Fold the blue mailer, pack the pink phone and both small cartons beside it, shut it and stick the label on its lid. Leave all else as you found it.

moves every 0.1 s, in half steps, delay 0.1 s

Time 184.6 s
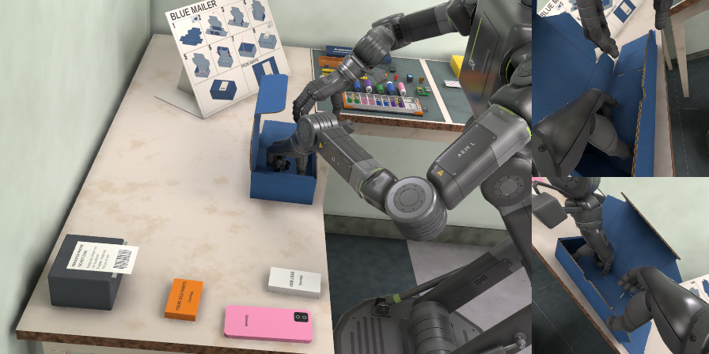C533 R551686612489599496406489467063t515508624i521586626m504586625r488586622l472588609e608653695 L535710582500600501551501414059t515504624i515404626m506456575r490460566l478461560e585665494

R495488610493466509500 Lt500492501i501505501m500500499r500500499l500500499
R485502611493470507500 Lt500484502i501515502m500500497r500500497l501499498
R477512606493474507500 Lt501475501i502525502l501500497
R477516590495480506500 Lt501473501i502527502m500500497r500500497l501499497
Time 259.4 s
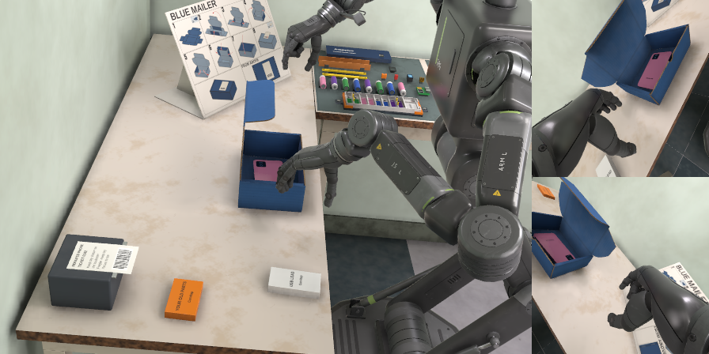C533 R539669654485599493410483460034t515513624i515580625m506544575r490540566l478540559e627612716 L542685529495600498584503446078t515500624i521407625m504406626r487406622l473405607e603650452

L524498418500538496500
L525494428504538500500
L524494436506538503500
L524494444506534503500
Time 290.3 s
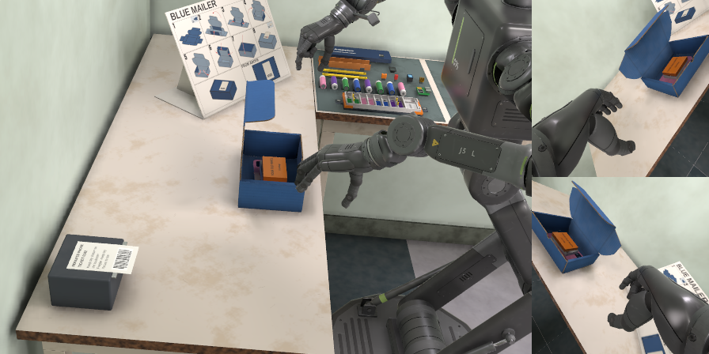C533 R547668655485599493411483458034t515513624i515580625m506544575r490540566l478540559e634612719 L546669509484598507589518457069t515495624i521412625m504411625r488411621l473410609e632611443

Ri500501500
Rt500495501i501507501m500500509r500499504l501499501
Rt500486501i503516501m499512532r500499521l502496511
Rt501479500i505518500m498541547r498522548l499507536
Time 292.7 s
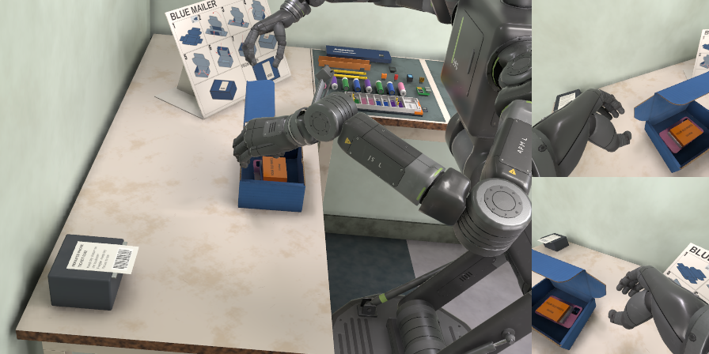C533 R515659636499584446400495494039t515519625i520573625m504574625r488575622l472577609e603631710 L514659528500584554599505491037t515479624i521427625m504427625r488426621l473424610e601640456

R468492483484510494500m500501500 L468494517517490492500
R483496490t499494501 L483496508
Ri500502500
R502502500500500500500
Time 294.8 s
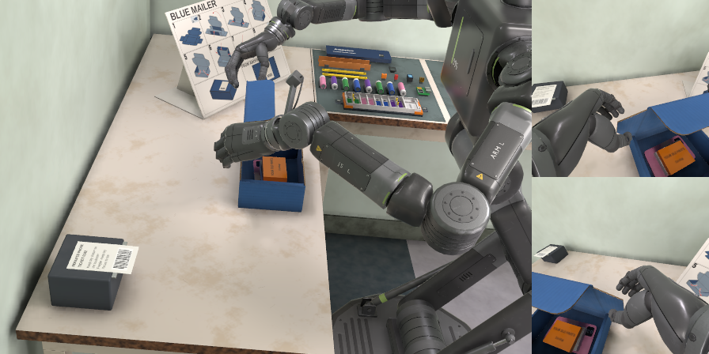C533 R506669620498577436400500503039t515520625i521574625m504574625r488575622l472577609e592639701 L506669543501577564600500499039t515480624i521427625m504426625r488426621l473424610e592649466

R500522484 L502522516
hold
hold
hold
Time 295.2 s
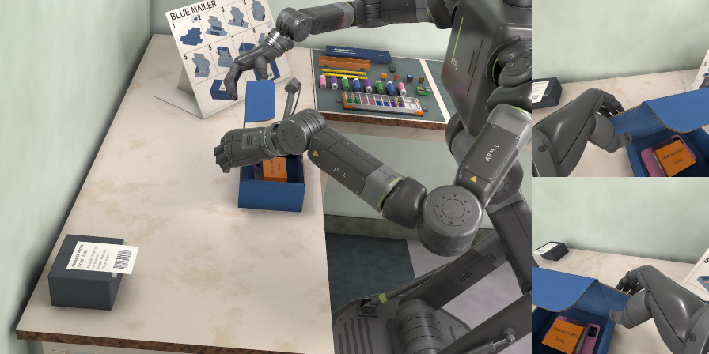C533 R506674617498577436400500503039t515520625i521574625m504574625r488575622l472577609e591642699 L506674547501577564600500499039t515480624i521427625m504426625r488426621l473424610e592651468

hold
R502500500
R502498500
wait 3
Rt500506500i500495500m500495500r500495500l500495500 Lt500496500i500504500m500505500r500505500l500503500
hold
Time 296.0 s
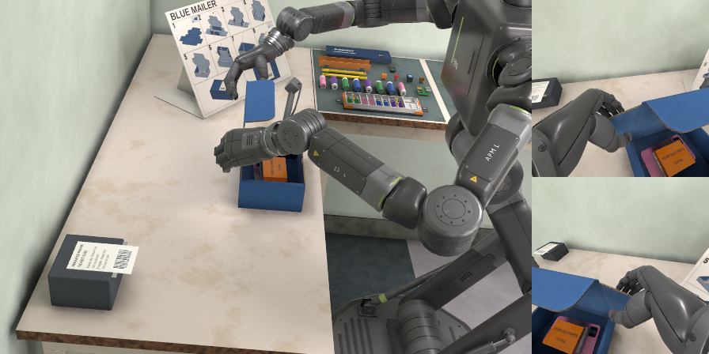C533 R506674617498577436400500503039t515520625i521574625m504574625r488575622l472577609e591642699 L506674547501577564600500499039t515480624i521427625m504426625r488426621l473424610e592651468

Rt500506500m500495500r500495500l500495500 Lt500496500i500504500r500505500l500503500
Rt500505500i500495500m500495500r500495500l500495500 Lt500497500i500504500m500505500r500505500l500504500
Rt500505500m500495500r500495500l500495500 Lt500497500i500504500r500505500l500504500
Rt500505500i500496500m500495500r500495500l500495500 Lt500497500i500504500m500505500r500505500l500504500
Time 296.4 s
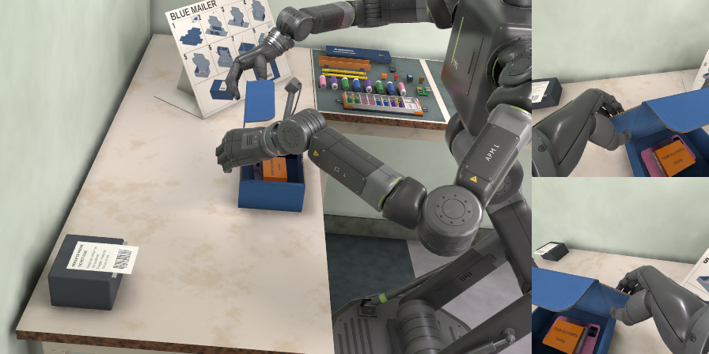C533 R506674617498577436400500503026t515527625i521568625m504568625r488569622l472570609e591642699 L506674547501577564600500499029t515475624i521431625m504432625r488432621l473428610e592651468

Rt500505500i500495500m500495500r500495500l500495500 Lt500497500i500504500m500505500r500505500l500505500
Rt500505500m500495500r500495500l500495500 Lt500497500i500504500m500505500r500505500l500505500
Rt500505500i500495500m500495500r500495500l500495500 Lt500497500i500504500m500505500r500505500l500505500
Rt500505500i500495500m500495500r500495500l501495500 Lt499496500i500504500m500505500r500505500l500506500
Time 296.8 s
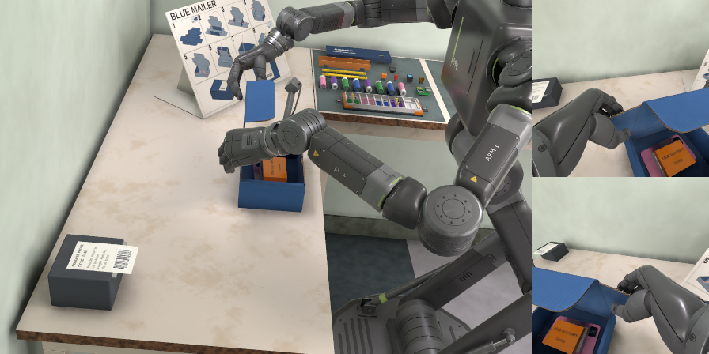C533 R506674617498577436400500503014t515533625i521562625m504562625r488562622l472564609e591642699 L506674547501577564600500499020t516472624i521437625m504438625r488438621l473434610e592651468

Rt500505500i500495500m500495500r500495500l501495500 Lt499496500i500504500m500505500r500505500l500506500
Rt499505500i500495500m500495500r500495500l500495500 Lt500496500i500504500m500505500r500505500l500506500
Rt499505500i500495500m500495500r500495500l500495500 Lt500496500i500504500m500505500r500505500l500506500
Rt500502500i500495500m500495500r500495500l500495500 Lt500496500i500504500m500505500r500505500l500506500
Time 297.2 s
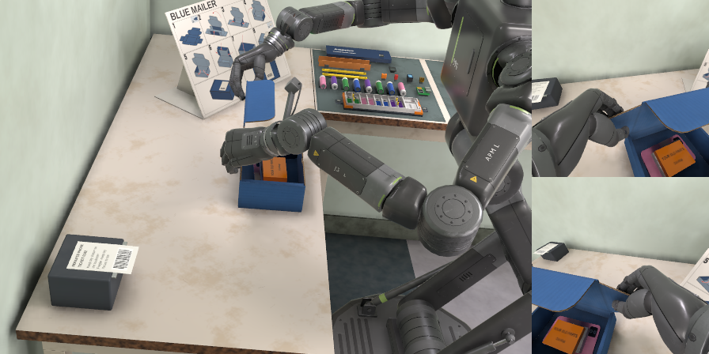C533 R506674617498577436400500503002t515539625i521557625m504556625r488556622l473558609e591642699 L506674547501577564600500499010t515468624i521441625m504444625r488444622l472441610e592651468

Rt500504499i500498500m500499500r500494500l500495500 L502502502t500496500i500505500m500501500
Rt501509497i500498499m500499499r500499499 Lt500496500i500505500
Rt501514495i499497498m500499498r500498499 Lt500496500i500505500
Rt501516494i499496498m500497498 Lt500499500i500501500m500501500l500501500
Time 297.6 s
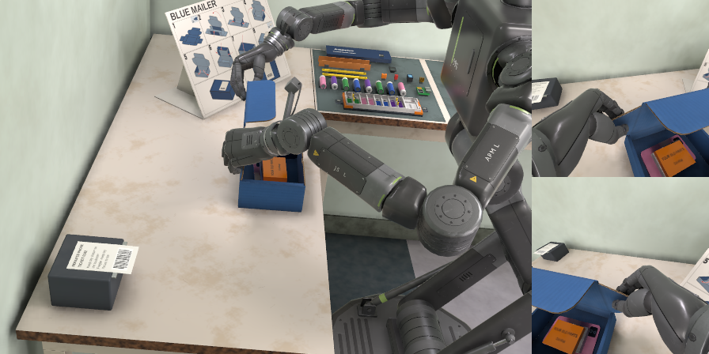C533 R506674617498577436400500503000t515539625i521554626m504554626r487553622l472552609e591642699 L506674547501577564600500499002t515463624i521446626m504447626r487448622l472447610e591651468

Rt501514495r500498499 Lt500496498i500503498m500502499l500504500
Ri500495498r501497499 Lt501492497i499505498m500503499r500502499
Lt501489496i499506497m500503498
hold
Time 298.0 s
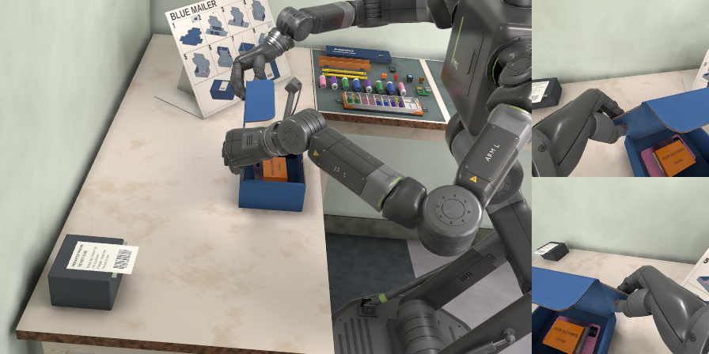C533 R506674617498577436400500503000t515541625i521554625m503554625r487554622l472551609e591642699 L506674547501577564600500499000t515462624i521447625m504447625r487449622l472450610e591652468

Li500506498m501503499
hold
hold
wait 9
R504502498500510500500 L504500500500490500500
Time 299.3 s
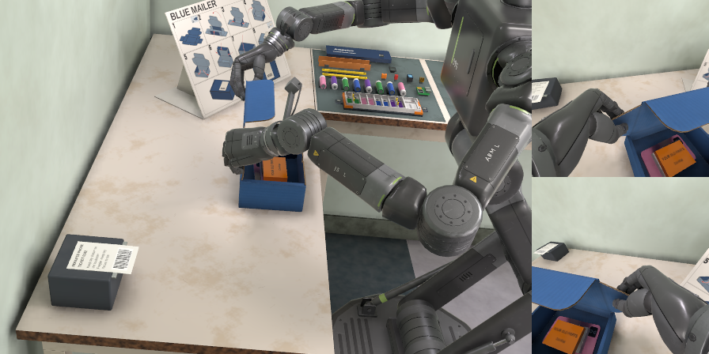C533 R506674617498577436400500503000t515541625i521554625m503554625r488553622l472551609e591642699 L506674547501577564600500499000t515462624i521447626m505448625r487449621l472451610e591652468

R510502497500520500500 L510502501500480500500
R514502497500526500500 L516502502500472500500
R517502496500532500500 L518502504500468500500
R517502494500534500500t501512495r500496498 L518502506500464500500
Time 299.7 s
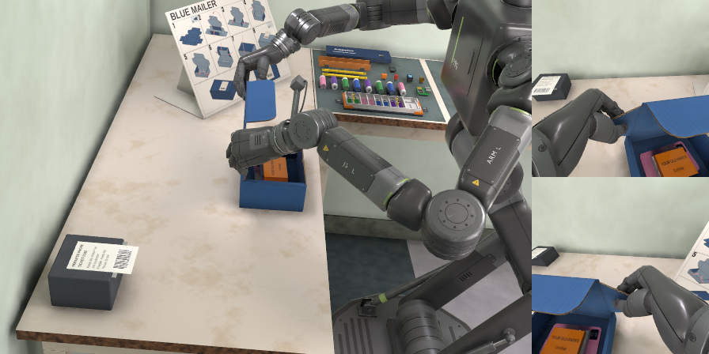C533 R508674616489577437402500517000t515541625i521554625m503554625r488554622l472551609e592644699 L507674547491577563599500514000t515462624i521448625m505448625r487448622l472451610e593653468

R517502494498536500500 L517502508500464500500
R515502491498536500500 L515502510500464500500
R515502489500534500500e486524477 L515502510500464500500r501504498
R513502487500534500500 L515502512502464500500
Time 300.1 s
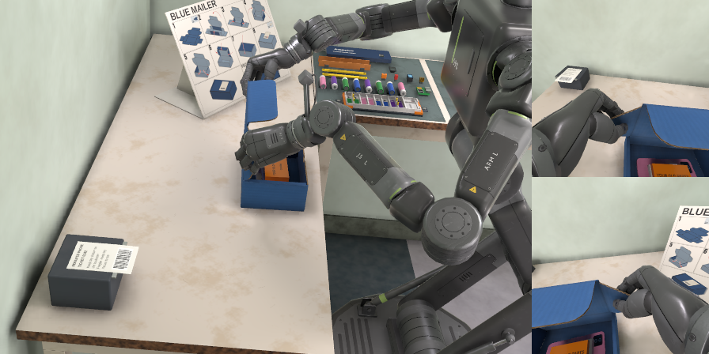C533 R510674616472577442410500543000t515540624i521554625m503554625r487554622l472551609e593650697 L510674548474577558592500540000t515462624i521448625m505447625r487447622l472451610e595659471

R514502485500534500500 L515502514502464500500e488528537
R514502483498534498500 L515502516500464498500e484524543
R512502483498534498500 L512502517500464498500e481526550
R512502483500534500500 L512504517500464500500e478528556
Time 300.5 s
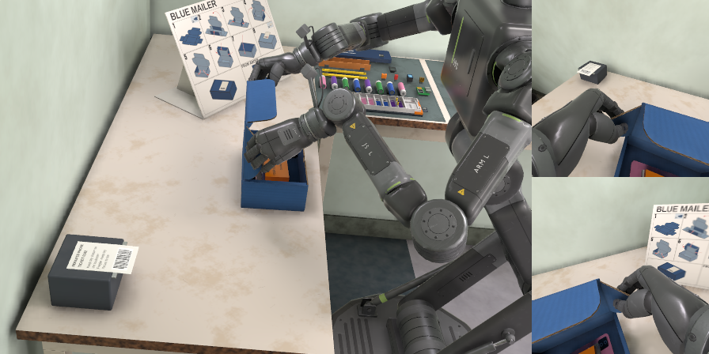C533 R512674614459577451423500564000t515541624i521555625m503554625r487553622l472551609e590655690 L512674549460577550578500563000t515461624i521447626m505448625r487448621l472451610e593665478

R512504483500532500500 L512504517500466500500
R510502483500528500500 L510502517500472500500t502491497i499507497r501502499
R505502486500520500500 L505502515500480500500
R501502494500504500500 L501502508500496500500
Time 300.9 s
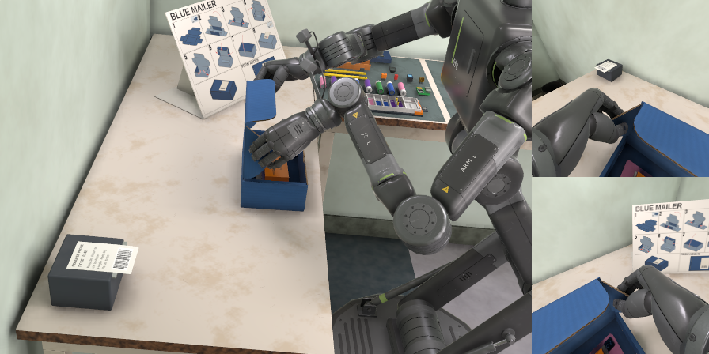C533 R514674612448576461440500580000t515541624i521556626m503554625r487552621l472551609e585660680 L514674551449577539561500579000t515461624i521447626m505448625r488449621l472451610e589670489

R498502500500488498500 L498502500500512498500i500508497r499500500
R496504504500476498500t500511497i499492498m501497499r500499500 L495504493500524498500
R493504505500468500500 L493504493500530500500
R491504509500466500500e521472548 L493502491500532500500
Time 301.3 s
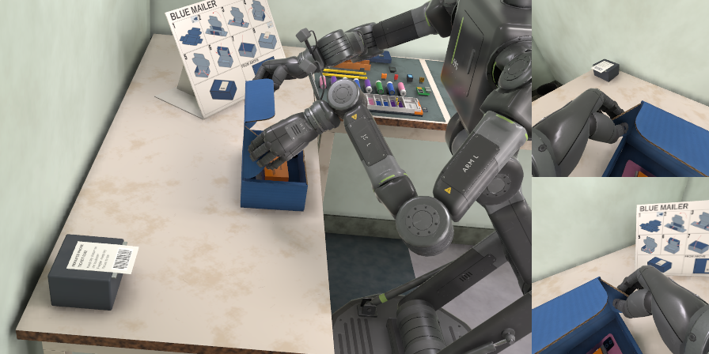C533 R513674613453577457432500574000t515541624i521556626m504554625r487551621l472551609e585660682 L513674551453577544569500573000t516461624i521447626m505448625r487449621l472451610e590669487

R491504507500468500500 L493502491500530500500
R493504505500474498500 L493502493500526500500e512476461
R495504506500482500500 L494502495502520500500
R498504502500490500500
